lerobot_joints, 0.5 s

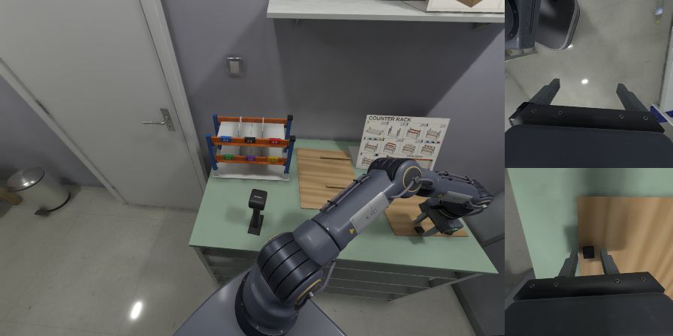R joints 103 57 -38 44 45 71 -1, -196 -745 33, 0 1 -100, 76 -65 0, 42. L joints 43 -29 -22 123 -21 67 -39, 89 440 253, 1 0 -100, -34 94 0, 110. Torso joints 414. Base. Head -45 48. Camera 25 -57 743, 47 -47 -75, -71 -71 0
{"right_j1.pos": 102.7, "right_j2.pos": 57.0, "right_j3.pos": -38.5, "right_j4.pos": 44.3, "right_j5.pos": 44.5, "right_j6.pos": 70.9, "right_j7.pos": -0.9, "right_grip.pos": 38, "left_j1.pos": 42.7, "left_j2.pos": -29.3, "left_j3.pos": -22.0, "left_j4.pos": 123.3, "left_j5.pos": -20.7, "left_j6.pos": 66.9, "left_j7.pos": -38.8, "left_grip.pos": 100, "t1.pos": 414.5, "forward.pos": 0.0, "left.pos": 0.0, "turn_left.pos": 0.0, "pan.pos": -45.1, "tilt.pos": 48.3}

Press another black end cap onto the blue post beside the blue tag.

{"right_j1.pos": 102.8, "right_j2.pos": 58.2, "right_j3.pos": -38.1, "right_j4.pos": 44.1, "right_j5.pos": 44.8, "right_j6.pos": 69.7, "right_j7.pos": -0.6, "right_grip.pos": 0, "left_j1.pos": 42.7, "left_j2.pos": -29.3, "left_j3.pos": -22.0, "left_j4.pos": 123.3, "left_j5.pos": -20.7, "left_j6.pos": 66.9, "left_j7.pos": -38.8, "left_grip.pos": 100, "t1.pos": 414.5, "forward.pos": -0.2, "left.pos": 0.0, "turn_left.pos": 0.0, "pan.pos": -44.9, "tilt.pos": 48.3}
